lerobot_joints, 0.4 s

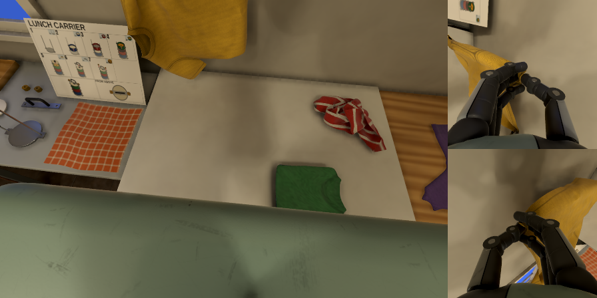R joints 129 10 -113 82 -52 -8 -26, 749 32 1311, 79 19 -58, -57 -10 -81, 0, tips 0 -3 145, 23 -5 143, 0 13 150, -23 -3 143. L joints 143 45 -121 107 -69 -15 -22, 677 307 1327, 79 18 -58, 57 12 81, 1, tips 0 6 143, 23 -1 143, 0 -13 148, -23 -1 144. Torso joints 790. Base. Head 6 64. Camera 117 8 1495, 43 4 -90, 10 -100 0
{"right_j1.pos": 128.9, "right_j2.pos": 9.8, "right_j3.pos": -113.1, "right_j4.pos": 81.7, "right_j5.pos": -52.1, "right_j6.pos": -7.6, "right_j7.pos": -25.5, "right_grip.pos": 0, "right_thumb_x.pos": 0.0, "right_thumb_y.pos": -3.3, "right_thumb_z.pos": 144.5, "right_index_x.pos": 23.0, "right_index_y.pos": -4.7, "right_index_z.pos": 142.9, "right_middle_x.pos": 0.0, "right_middle_y.pos": 12.7, "right_middle_z.pos": 150.4, "right_ring_x.pos": -23.0, "right_ring_y.pos": -3.3, "right_ring_z.pos": 143.3, "left_j1.pos": 142.8, "left_j2.pos": 45.4, "left_j3.pos": -121.1, "left_j4.pos": 107.2, "left_j5.pos": -68.6, "left_j6.pos": -14.8, "left_j7.pos": -21.9, "left_grip.pos": 1, "left_thumb_x.pos": 0.0, "left_thumb_y.pos": 5.7, "left_thumb_z.pos": 142.9, "left_index_x.pos": 23.0, "left_index_y.pos": -1.2, "left_index_z.pos": 143.3, "left_middle_x.pos": 0.0, "left_middle_y.pos": -12.9, "left_middle_z.pos": 148.1, "left_ring_x.pos": -23.0, "left_ring_y.pos": -0.8, "left_ring_z.pos": 143.8, "t1.pos": 790.3, "forward.pos": 0.0, "left.pos": 0.0, "turn_left.pos": 0.0, "pan.pos": 5.6, "tilt.pos": 64.3}

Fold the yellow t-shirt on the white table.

{"right_j1.pos": 128.9, "right_j2.pos": 9.9, "right_j3.pos": -113.1, "right_j4.pos": 81.9, "right_j5.pos": -52.1, "right_j6.pos": -7.7, "right_j7.pos": -25.5, "right_grip.pos": 0, "right_thumb_x.pos": 0.0, "right_thumb_y.pos": 10.3, "right_thumb_z.pos": 137.4, "right_index_x.pos": 23.0, "right_index_y.pos": -5.0, "right_index_z.pos": 142.7, "right_middle_x.pos": 0.0, "right_middle_y.pos": -6.5, "right_middle_z.pos": 142.7, "right_ring_x.pos": -23.0, "right_ring_y.pos": -3.9, "right_ring_z.pos": 143.0, "left_j1.pos": 142.8, "left_j2.pos": 45.5, "left_j3.pos": -121.1, "left_j4.pos": 107.3, "left_j5.pos": -68.6, "left_j6.pos": -14.8, "left_j7.pos": -21.8, "left_grip.pos": 0, "left_thumb_x.pos": 0.0, "left_thumb_y.pos": -3.6, "left_thumb_z.pos": 138.0, "left_index_x.pos": 23.0, "left_index_y.pos": -0.9, "left_index_z.pos": 143.1, "left_middle_x.pos": 0.0, "left_middle_y.pos": 0.9, "left_middle_z.pos": 142.8, "left_ring_x.pos": -23.0, "left_ring_y.pos": -0.7, "left_ring_z.pos": 143.8, "t1.pos": 790.3, "forward.pos": 0.0, "left.pos": -0.2, "turn_left.pos": 0.0, "pan.pos": 5.6, "tilt.pos": 64.2}
